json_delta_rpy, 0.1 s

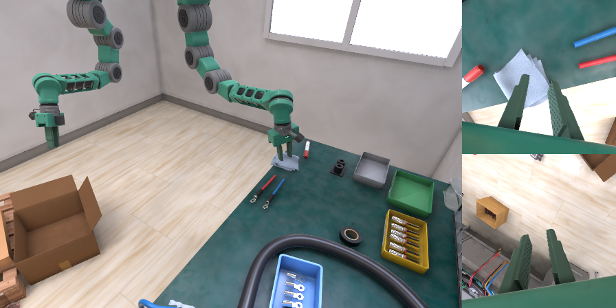R 416 -300 834, 42 2 -91, -91 -5 -42, 24. L 425 631 824, 0 20 -98, 39 -90 -19, 30. Base. Camera 1291 404 1439, -82 1 -57, -1 100 3

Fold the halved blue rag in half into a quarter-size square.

{"left": {"position": {"x": -2.1, "y": -2.8, "z": 0.8}, "rotation": {"roll": 1.1, "pitch": 0.4, "yaw": -3.5}}}
